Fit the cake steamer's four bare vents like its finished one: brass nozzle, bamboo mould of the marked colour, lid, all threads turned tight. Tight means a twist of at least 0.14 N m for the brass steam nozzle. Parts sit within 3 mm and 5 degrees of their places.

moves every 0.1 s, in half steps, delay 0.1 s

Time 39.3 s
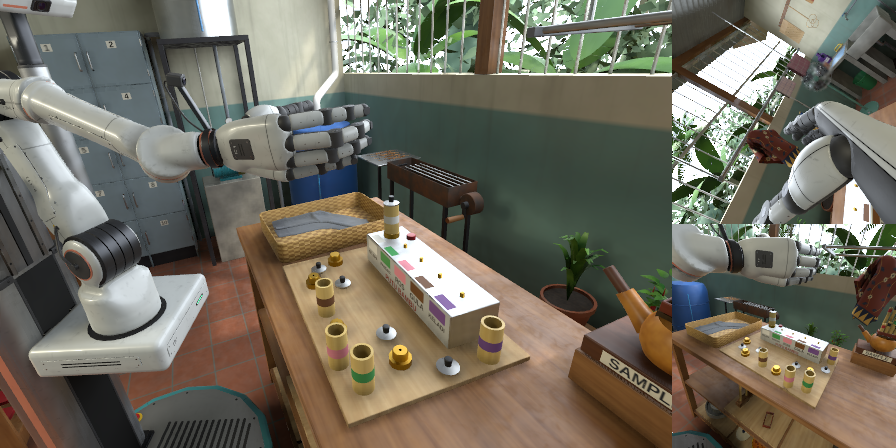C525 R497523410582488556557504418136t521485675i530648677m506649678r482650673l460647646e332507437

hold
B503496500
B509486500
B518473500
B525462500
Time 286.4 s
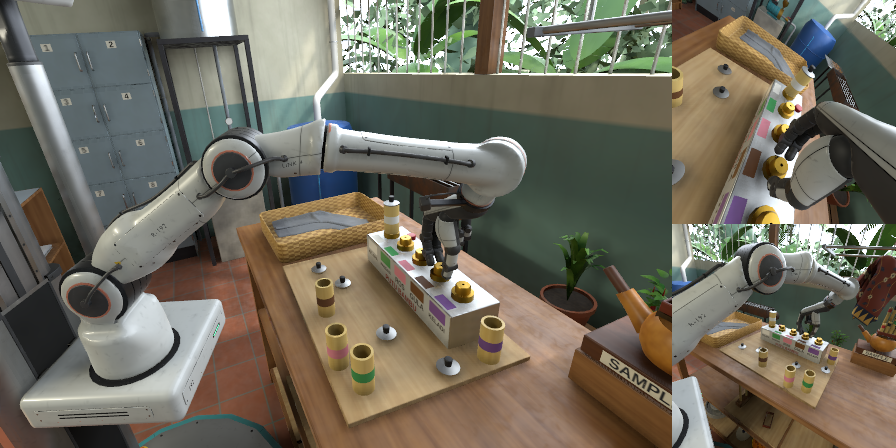C525 R552611422500600500485500599036t521537676i533594678m509595678r486558594l470556584e459537392

R497500499500502500500t500504500i500496500m500495500
R497498499i500495500m500495500
Rt499500500i500495500m500495500
R497500499500502500500t500501500i500499500m500499500
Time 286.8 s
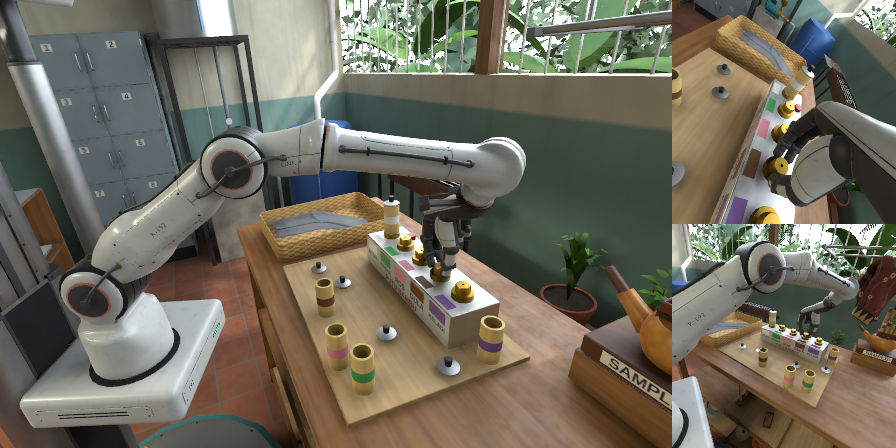C525 R552611423500600500486500599026t522542677i533588678m509589678r486558594l470556584e459536392

Rt500507499i500498499m500498499r500500499l500500499
R498500497t501513497i499496498m500496498r500500496l500500496
R498500497500504500500t502516496i499494498m500494497l501501496
R499498498500516500500i499493498m500493497r500500496l501501496
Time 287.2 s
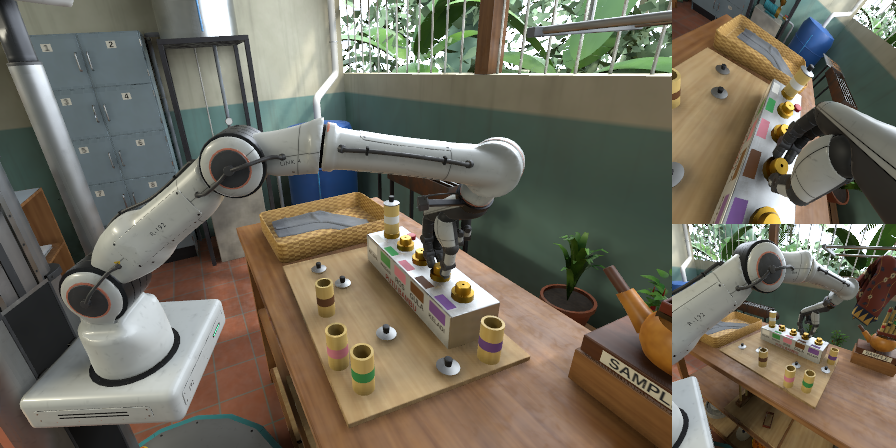C525 R552611423500600500487500599023t521543677i534587678m509589678r486558591l470556582e458536392

R497498499500530500500t502515496i499492498m500492497r500500496l501501496
R497498499500548500500r500500496
R499498498502566499500r499501496l500501497
R499498498502580499500r499501496l500501497
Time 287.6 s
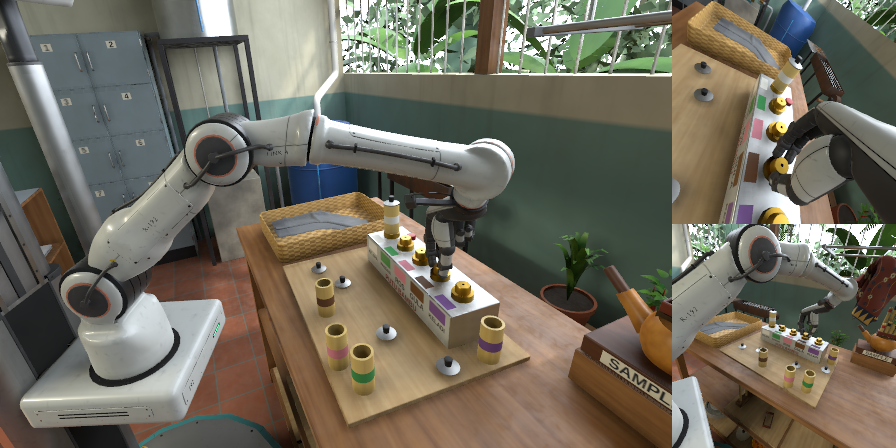C525 R552611423499600500509500600023t521544676i534587678m509588678r486557587l470557578e453529391

R497498499499584498500
R497498499499576498500r500501496l500501497
R497498499501568497500
R497498499498564497500
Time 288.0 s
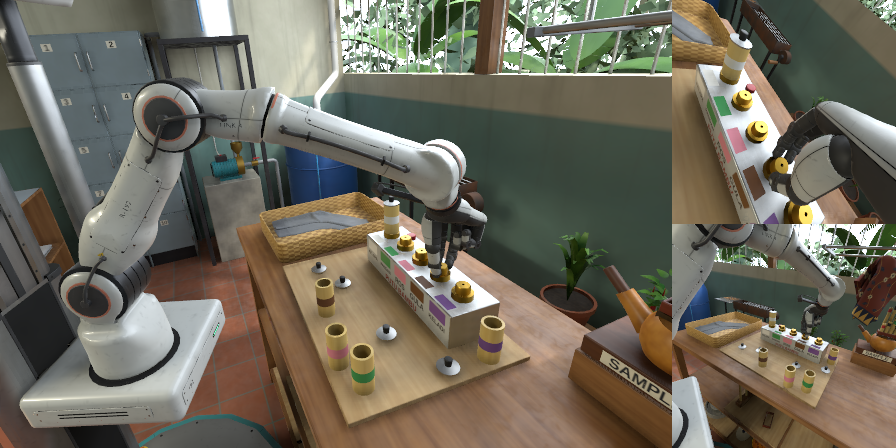C525 R552611423498600501564500577023t521544676i534587678m509588678r486558583l469558574e437515393

R497498499498556497500m499493498r500502498l500501499
R497498499499550498500
R499498498497546499500
R499498498497542499500
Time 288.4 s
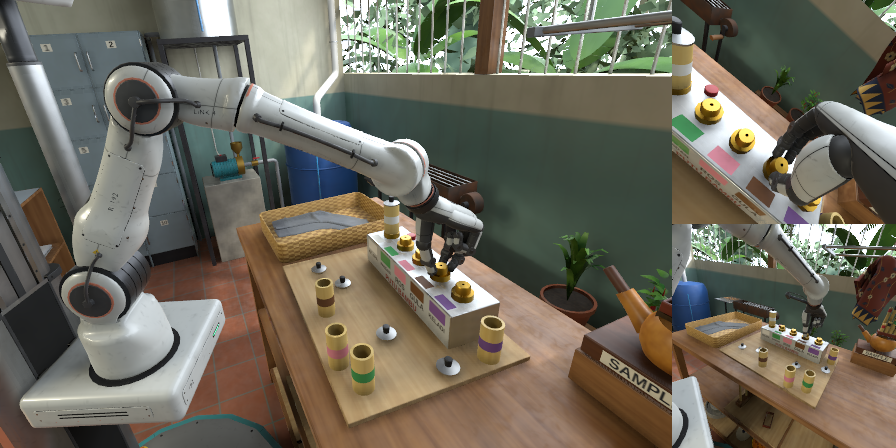C525 R552611423499600502592500539022t522544676i534587678m509588678r486560580l469560572e427509396

R497498499499540498500
R497498499500538500500
R497498499498538501500
R497498499498540501500
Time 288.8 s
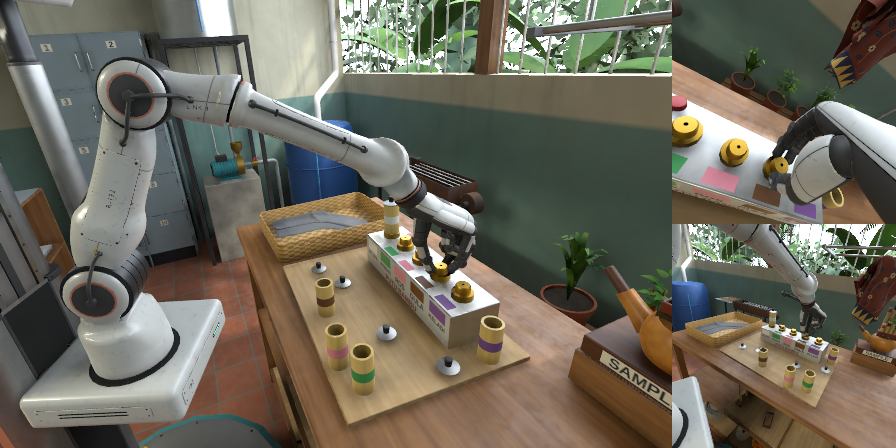C525 R552611423500600501599500513022t522544676i534587678m509588678r486560580l469560572e424508398

R497498499500542500500
R497498499500546500500
R497498499498554501500
R499498498498562501500
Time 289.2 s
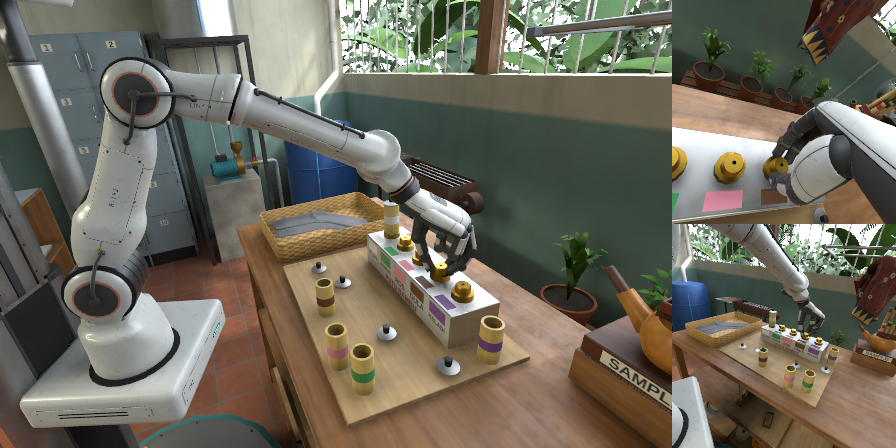C525 R552611423501600502598500481022t522544676i534587678m509588678r486560580l469560572e424508401

R499498498498574501500
R499498498498584501500
R497498499498588501500
R497498499499588503500
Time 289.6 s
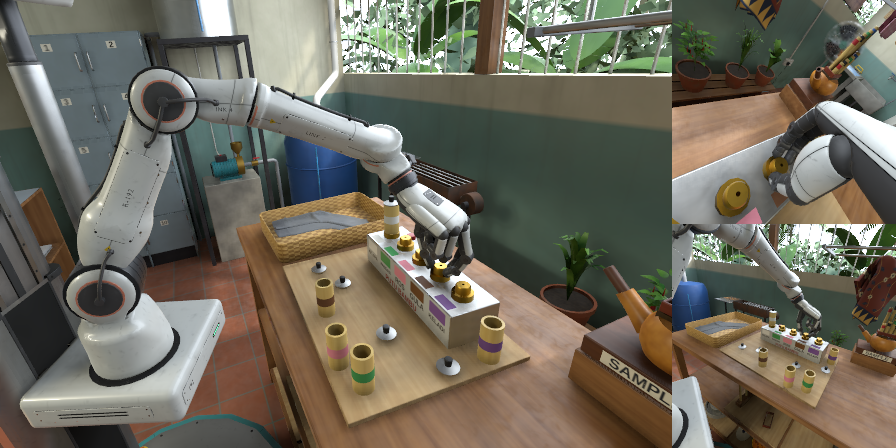C525 R552611423501600501574500433022t522543676i534586678m508588678r486560580l469560572e431513408

R497498499499584503500
R497498499499580503500
R497498499501564502500
R496498498501546502500
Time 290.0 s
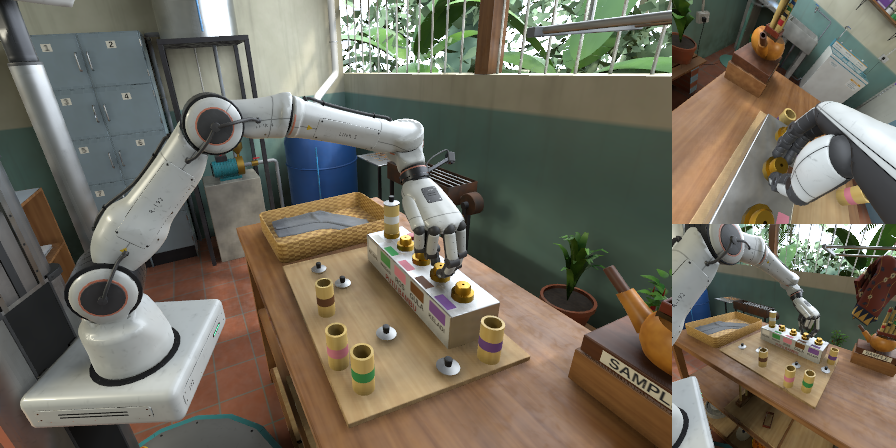C525 R552611423502600499520499402022t522543677i534586678m508588678r486560580l469560572e445526416

R496498498502524503500
hold
hold
R495498498500500500500t501511497i499494498m500496498
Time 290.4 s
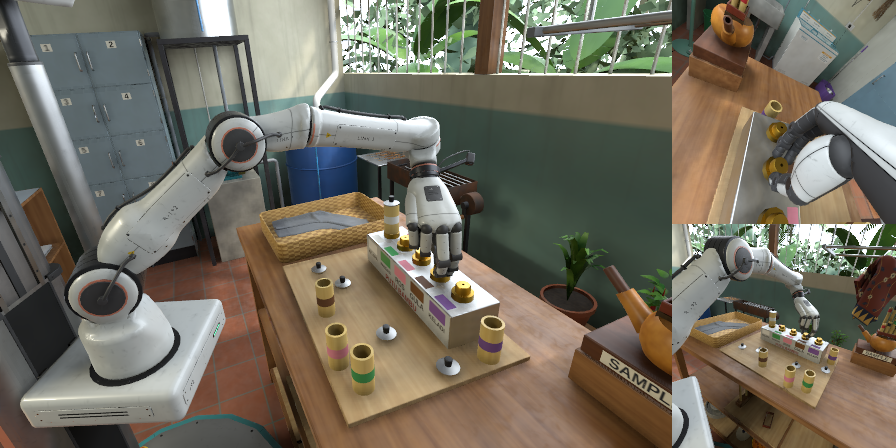C525 R552611423501600500499500400022t522543677i534586678m508588678r486560580l469560572e451533418

R495498498500502500500t500505499i499497499m500498499
Rt500499500i500501500m500501500
R497498499501498502500t500499500i500501500m500501500
R497498499501486502500t500499500i500502500m500502500
